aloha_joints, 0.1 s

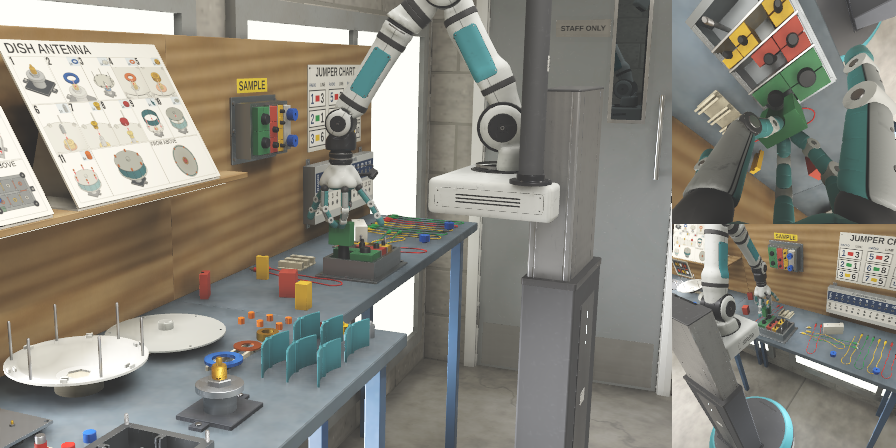R joints -15 18 130 0 32 -79, 444 104 143, 0 0 -100, -8 100 0, 15, tips 0 -15 147, 98 -32 141, 9 13 146, -9 12 146, -97 -31 141. Torso joints 778. Base. Camera -515 1938 540, 46 -87 -19, -88 -47 0
[-0.263, 0.321, 2.262, -0.001, 0.554, -1.386, 0.09, 0.000, -0.015, 0.147, 0.098, -0.032, 0.141, 0.009, 0.013, 0.146, -0.009, 0.012, 0.146, -0.097, -0.031, 0.141, 0.778, 0.000, 0.000, 0.000]

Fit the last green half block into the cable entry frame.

[-0.276, 0.340, 2.254, -0.043, 0.554, -1.361, 0.00, 0.000, -0.009, 0.144, 0.098, -0.032, 0.141, 0.010, 0.011, 0.146, -0.009, 0.007, 0.145, -0.097, -0.031, 0.141, 0.778, 0.000, 0.000, 0.000]
